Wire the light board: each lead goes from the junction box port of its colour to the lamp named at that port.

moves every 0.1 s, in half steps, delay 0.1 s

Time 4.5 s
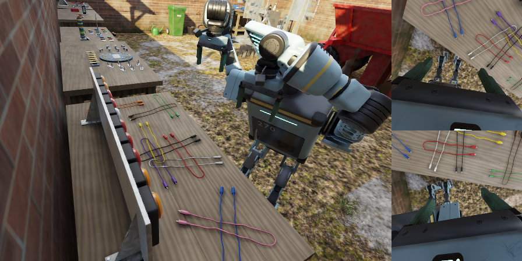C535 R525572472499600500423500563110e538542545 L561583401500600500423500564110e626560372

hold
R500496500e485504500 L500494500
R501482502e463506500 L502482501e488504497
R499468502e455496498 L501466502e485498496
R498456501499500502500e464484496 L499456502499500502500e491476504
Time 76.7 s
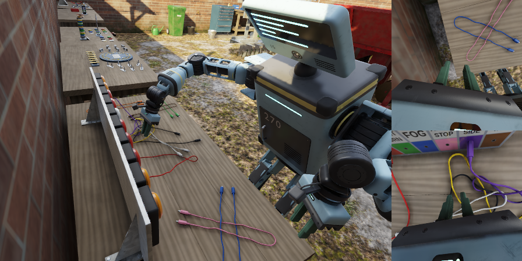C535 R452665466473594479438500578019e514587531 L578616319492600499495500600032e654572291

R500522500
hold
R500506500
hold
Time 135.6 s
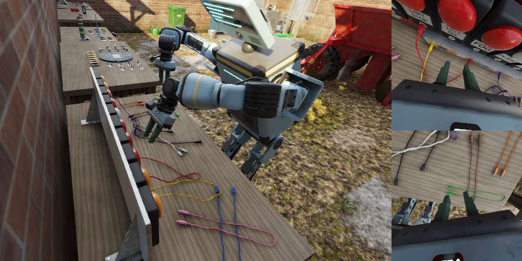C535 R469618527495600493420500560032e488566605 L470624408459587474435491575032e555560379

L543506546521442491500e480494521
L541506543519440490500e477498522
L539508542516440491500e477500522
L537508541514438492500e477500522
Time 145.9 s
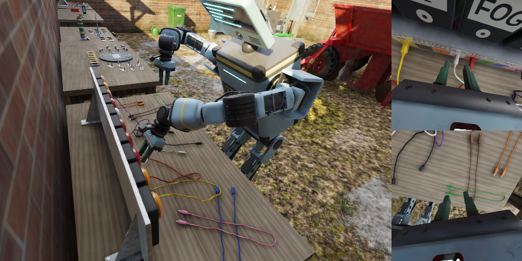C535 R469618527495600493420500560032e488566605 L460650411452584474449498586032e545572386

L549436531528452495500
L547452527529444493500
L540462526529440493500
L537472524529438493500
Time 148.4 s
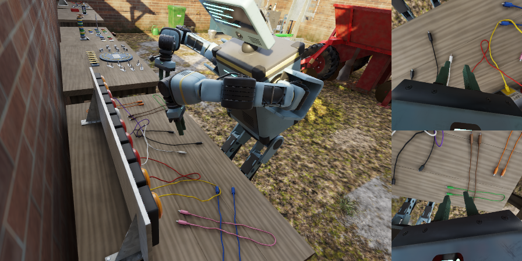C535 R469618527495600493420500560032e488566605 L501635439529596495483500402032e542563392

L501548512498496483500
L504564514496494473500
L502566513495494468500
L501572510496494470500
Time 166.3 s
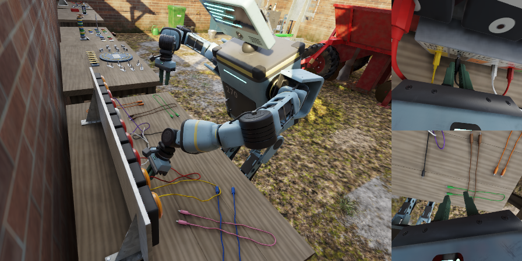C535 R470618527494600493420500560032e488566605 L467662388452584474453500588012e557582374

L480500487
hold
hold
hold
L477500488
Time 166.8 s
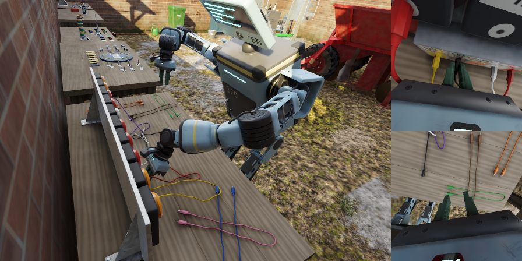C535 R470618527494600493420500560032e488566605 L466662387452584474453500588012e556582374

L470500484
L470498484
L474498486
L486498492
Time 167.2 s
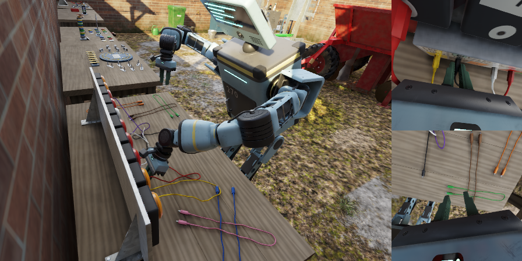C535 R470618527494600493420500560032e488566605 L466662387454585475453500588012e555583375

L498498499
L500498500
hold
hold
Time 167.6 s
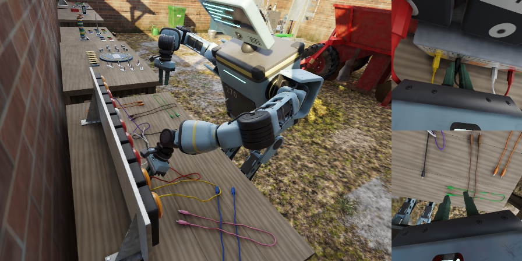C535 R469618527495600493420500560032e488566605 L466662387452584474453500588012e556583374

L499498502
L503500504
hold
hold
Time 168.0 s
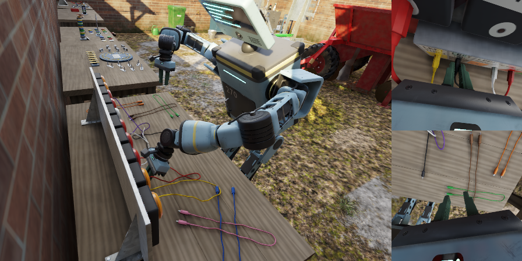C535 R469618527495600493420500560032e488566605 L466662387451583474453500588012e556583374

L504500502500500500520
hold
hold
hold
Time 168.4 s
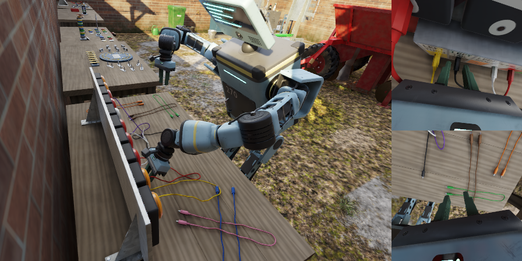C535 R469618527495600493420500560032e488566605 L466662387451583474453500588032e556583374

L500500500
L511484506
L528458515
L544434524
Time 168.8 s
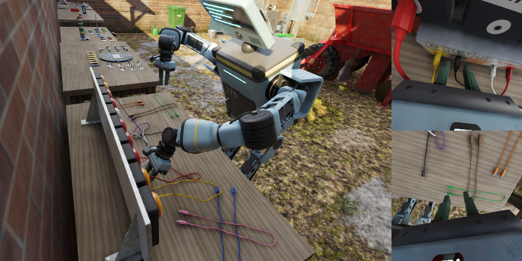C535 R469618527495600493420500560032e488566605 L468660388451583474453500588032e557582373

L555418530e540446476
L558410531500500500500e539436482
L558410531e540440485
L554422527
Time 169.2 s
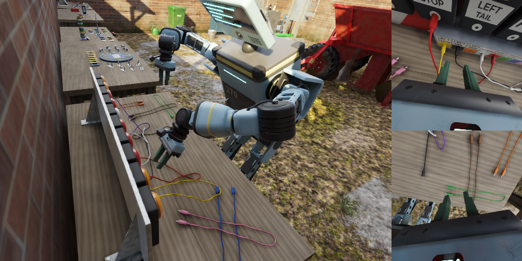C535 R469618527495600493420500560032e488566605 L480641395450583474453500588032e565570368

L547438523
L528460515
L512486507
hold
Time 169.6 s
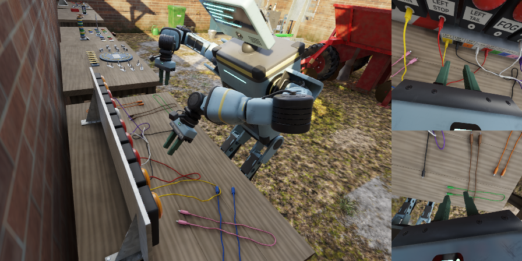C535 R469618527495600493420500560032e488566605 L488630399451583474453500588032e572563366

hold
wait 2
B500498500
B500493500
B500487500
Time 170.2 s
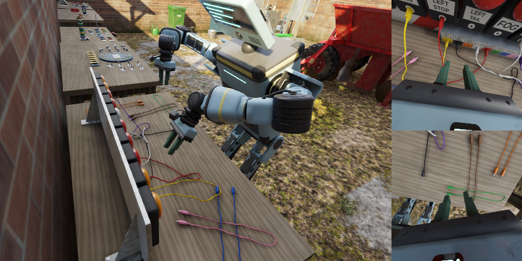C535 R469618527495600493420500560032e488566606 L488630399451583474453500588032e572562367

B500480500
B501474500
B501470499
B501468499
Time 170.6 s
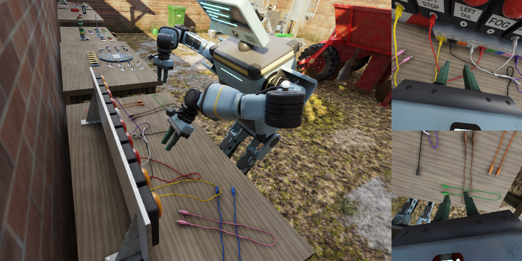C535 R465618534494600493420500560032e484566613 L484630406451583474453500588032e568562374

B501467500
B501467500
B500469500
B500472500
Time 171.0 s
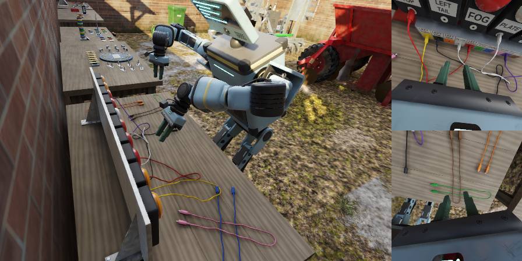C535 R458618547495600493420500560032e477566626 L477630419451583474453500588032e561562386

L501500498 B501476500
B501481499
B500488500
B500494500
